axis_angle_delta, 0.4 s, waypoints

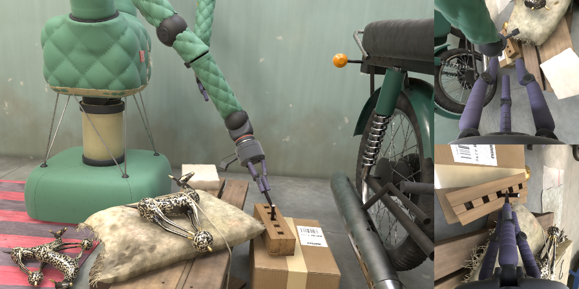R 642 -391 285, 40 -57 -72, 38 -61 69, 9. L 454 -131 519, 30 -78 -55, -92 -8 -38, 33. Camera 547 -1418 706, -5 96 -27, 100 7 5

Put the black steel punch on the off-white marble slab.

right position: -0.1 0.5 0.7; rotation: -0.68 0.52 -0.52 0.1; gripper: 0.0
